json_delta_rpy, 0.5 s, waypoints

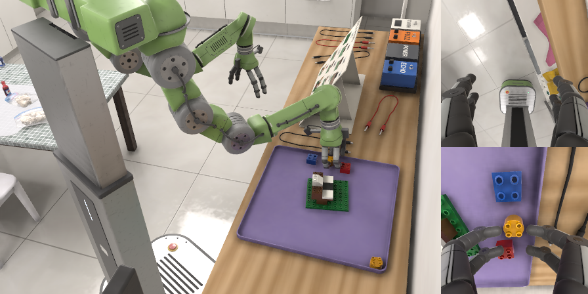R 533 -407 20, 8 -16 -98, 90 43 0, 36, tips 18 -26 130, 18 26 131, -18 26 130, -18 -26 131. L 580 51 107, 0 0 -100, 0 -100 0, 126, tips 18 74 147, 18 -74 147, -18 -74 147, -18 74 147. Base. Camera -465 -1054 1068, 48 60 -64, 73 -67 -9

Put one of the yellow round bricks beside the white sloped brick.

{"right": {"position": {"x": -0.5, "y": 0.5, "z": -0.1}, "rotation": {"roll": 0.0, "pitch": -0.1, "yaw": 0.0}, "grip": 0.20, "thumb": {"thumb_x": 0.0, "thumb_y": 6.0, "thumb_z": 0.0}, "index": {"index_x": 0.0, "index_y": -5.0, "index_z": 0.0}, "middle": {"middle_x": 0.0, "middle_y": -5.3, "middle_z": 0.0}, "ring": {"ring_x": 0.0, "ring_y": 5.0, "ring_z": 0.0}}, "left": {"position": {"x": -0.1, "y": 0.1, "z": -0.1}, "rotation": {"roll": -0.1, "pitch": 0.0, "yaw": 0.0}}}
